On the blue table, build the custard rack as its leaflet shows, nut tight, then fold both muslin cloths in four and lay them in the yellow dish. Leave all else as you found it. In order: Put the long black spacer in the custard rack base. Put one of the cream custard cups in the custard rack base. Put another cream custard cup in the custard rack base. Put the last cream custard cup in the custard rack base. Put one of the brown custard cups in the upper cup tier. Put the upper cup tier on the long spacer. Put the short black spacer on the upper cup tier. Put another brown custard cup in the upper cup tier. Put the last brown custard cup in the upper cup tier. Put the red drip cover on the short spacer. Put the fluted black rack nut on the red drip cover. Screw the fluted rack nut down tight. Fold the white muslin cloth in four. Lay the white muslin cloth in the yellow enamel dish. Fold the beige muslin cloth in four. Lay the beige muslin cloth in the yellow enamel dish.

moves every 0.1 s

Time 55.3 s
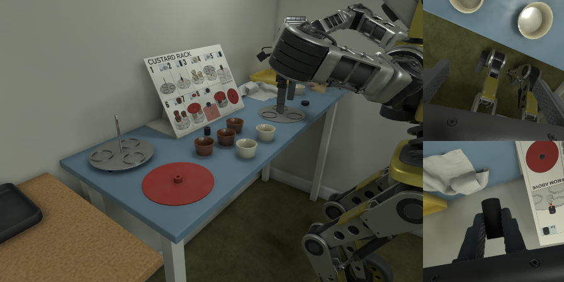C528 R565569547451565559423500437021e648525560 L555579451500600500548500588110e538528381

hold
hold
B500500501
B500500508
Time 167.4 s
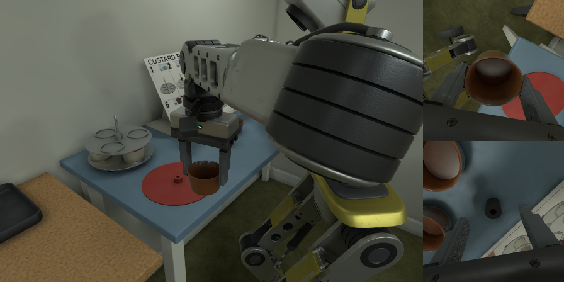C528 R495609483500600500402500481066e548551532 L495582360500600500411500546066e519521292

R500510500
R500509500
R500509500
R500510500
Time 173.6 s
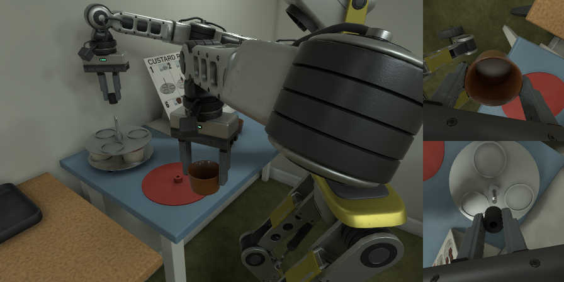C528 R427571444500600500400500498023e491533474 L495582360500600500411500546066e519521292

hold
hold
R500502500
R500504499
R500506499
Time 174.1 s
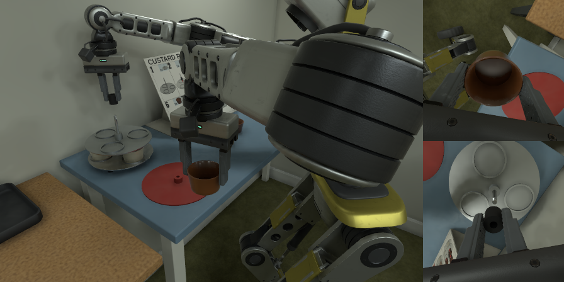C528 R427572444500600500400500498023e491533474 L495582360500600500411500546066e519521292

R499508499499500500500
R499509499
R500508499
R500508500
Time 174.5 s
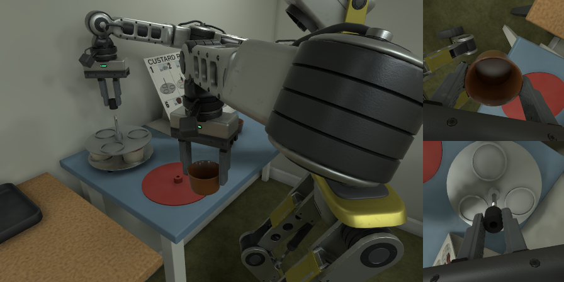C528 R427576444500600499400500498023e491535475 L495582360500600500411500546066e519521292

R500508500
R500507500
R500506500
R500505500
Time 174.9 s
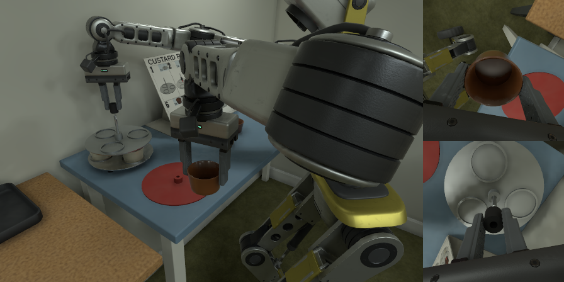C528 R427579444500600499400500498023e490537476 L495582360500600500411500546066e519521292

R500504500
hold
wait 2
R500500500
R499501500501500500500
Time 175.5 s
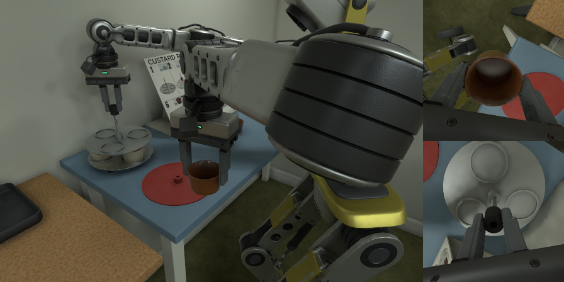C528 R427580444500600499400500498023e490537476 L495582360500600500411500546066e519521292

R499503500
R500504500
R500504500
R500504500
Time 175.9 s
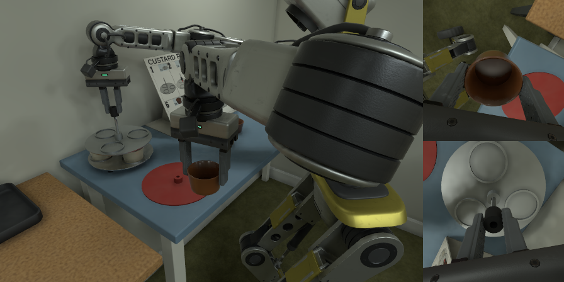C528 R427581444500600500400500498023e490538476 L495582360500600500411500546066e519521292

R500504500
R500504500
R500505500
R501505500
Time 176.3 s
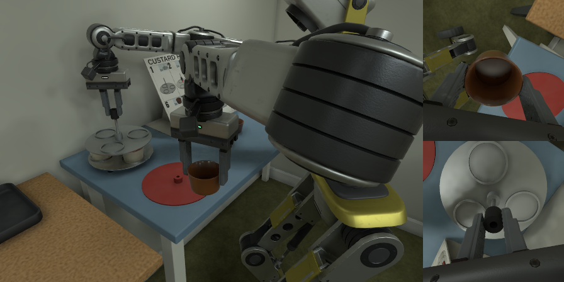C528 R427583444500600500400500498023e490539476 L495582360500600500411500546066e519521292

R501504500
R500504500
R500504500
R500506500
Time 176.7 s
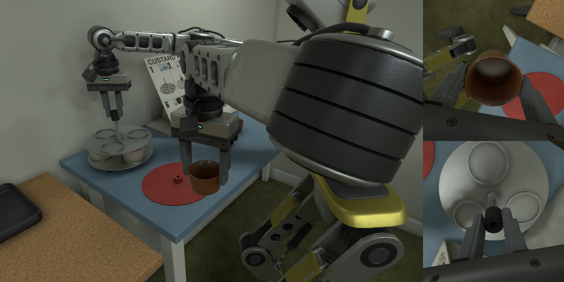C528 R427584444500600500400500498023e490540476 L495581360500600500411500546066e519521292

R499500500
hold
R500500500
R501500500
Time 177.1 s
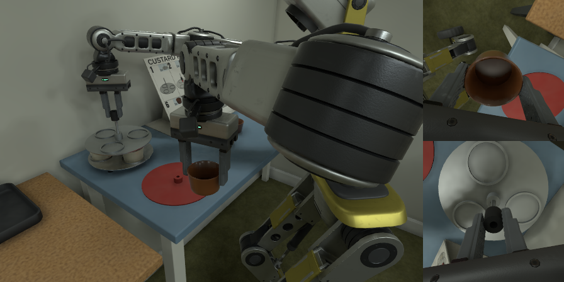C528 R427584444500600500400500498023e490540476 L495582360500600500411500546066e519521292

hold
hold
hold
R500501500
R500502500
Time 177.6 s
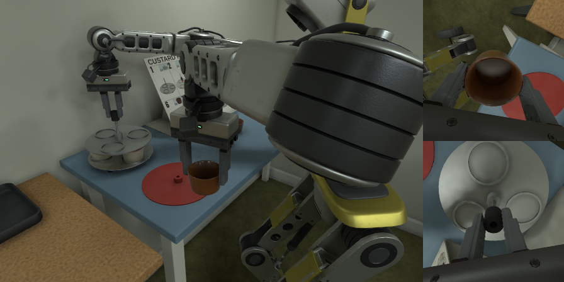C528 R427585444500600500400500498023e490540476 L495582360500600500411500546066e519521292

R500503500
R500503500
R500503500
R500503500
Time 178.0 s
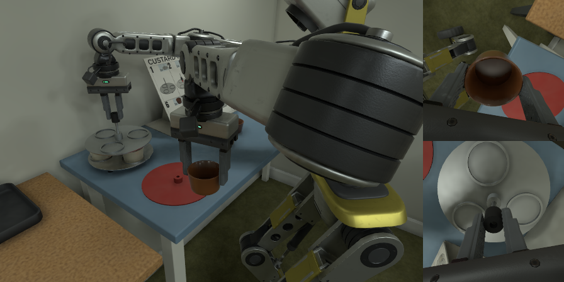C528 R427586444500600500400500498023e490540476 L495582360500600500411500546066e519521292

R500503500
R500503500
R500503500
R500503501
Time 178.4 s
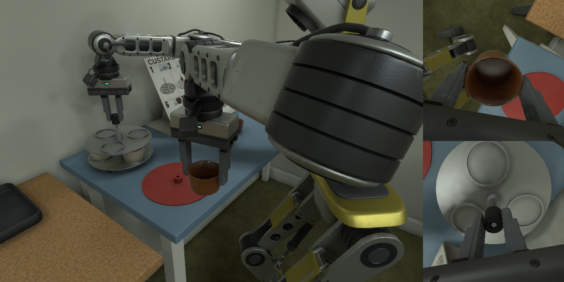C528 R427587444500600500400500498023e490541477 L495582360500600500411500546066e519521292

R500504501
R500504500
R500503500
R500503500
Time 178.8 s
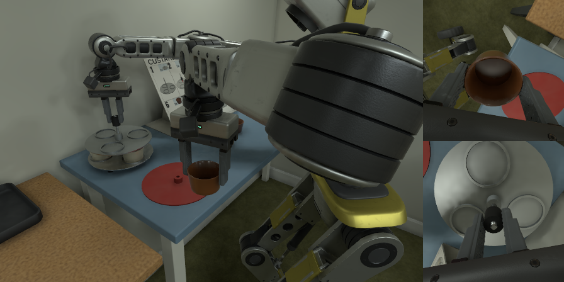C528 R427589444500600500400500498023e490542477 L495582360500600500411500546066e519521292

R500503500
R500503500
R500503500
R500503500
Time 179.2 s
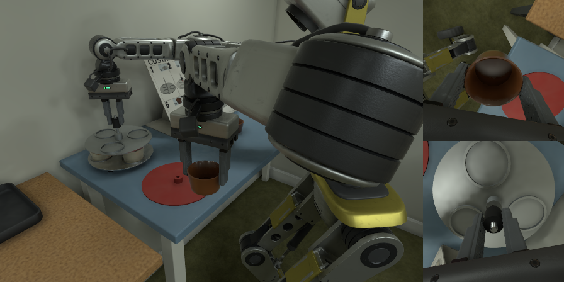C528 R427590444500600500400500498023e490543477 L495582360500600500411500546066e519521292

R500503500
R500503500
R500503500
R500503500
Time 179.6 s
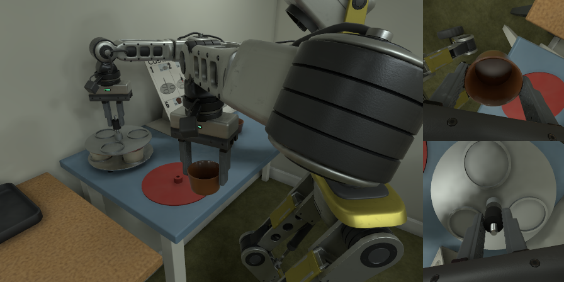C528 R427592444500600500400500498023e490543477 L495582360500600500411500546066e519521292

R500503500
R500503500
R500503500
R501503500
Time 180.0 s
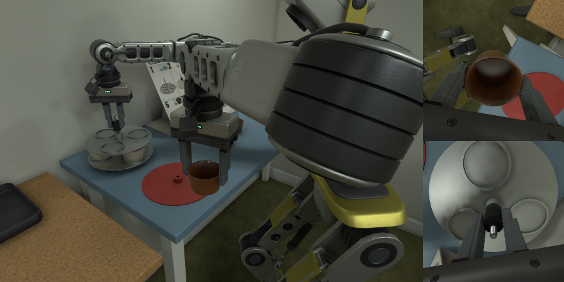C528 R427593444500600500400500498023e490544478 L495582360500600500411500546066e519521292

R501504500
R500504500
R500503500
R500503500
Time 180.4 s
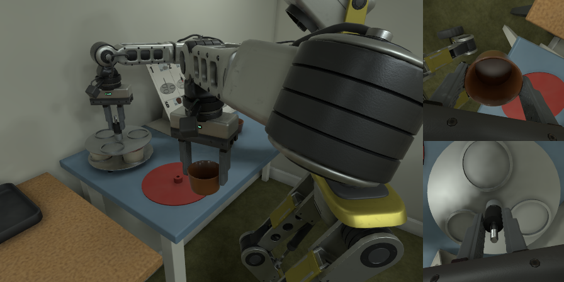C528 R427595444500600500400500498023e490545478 L495582360500600500411500546066e519521292

R500503500
R500503500
R500503500
R500503500
hold
R500504500
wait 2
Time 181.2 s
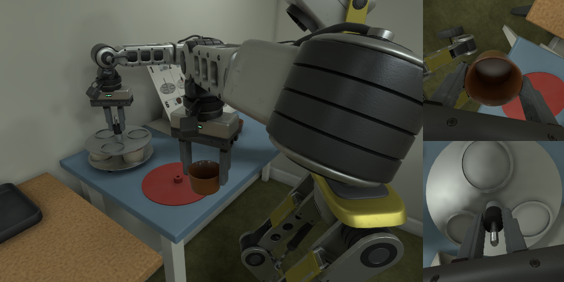C528 R427596444500600500400500498023e490545478 L495582360500600500411500546066e519521292

hold
R500504499
R499503499
R499503500
R500504501
hold
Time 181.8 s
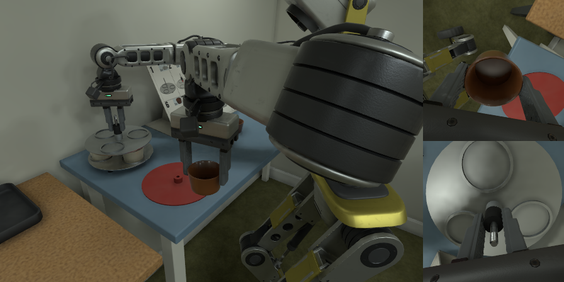C528 R427596444500600500400500498023e490545478 L495582360500600500411500546066e519521292

R500503501
R501503501
R501504501
R502504500
hold
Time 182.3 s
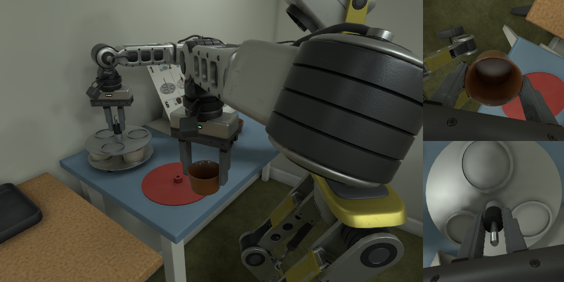C528 R427596444499600500400499498023e490545478 L495582360500600500411500546066e519521292

hold
R502503499
R502504498
R501504498500500499500
hold
R500503498
hold
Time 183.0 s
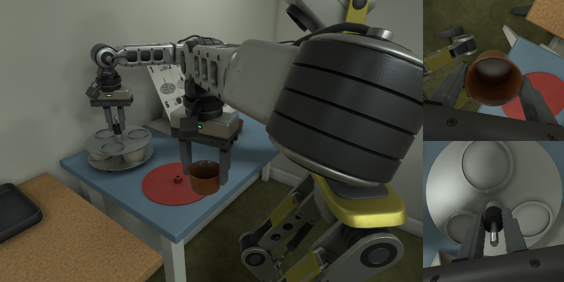C528 R427596444500600501400500498023e490545478 L495582360500600500411500546066e519521292

R499504498
R499504499
R499503500
R499504501
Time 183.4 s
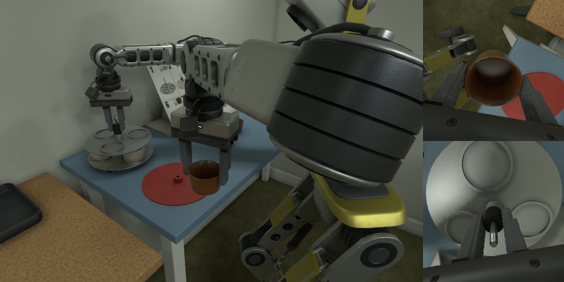C528 R427596444501600501400501498023e490545477 L495582360500600500411500546066e519521292

R499504502
R499503502
R500503503
R501504503
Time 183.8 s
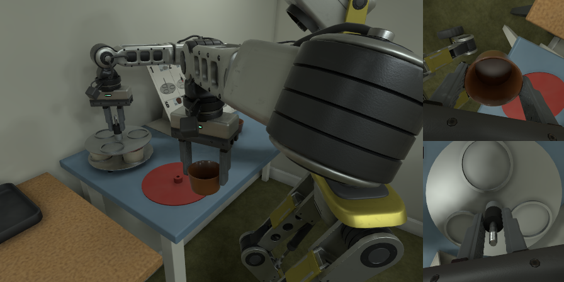C528 R427596444500600500400500498023e490545478 L495582360500600500411500546066e519521292

hold
R502504502
R503504502
R503504503
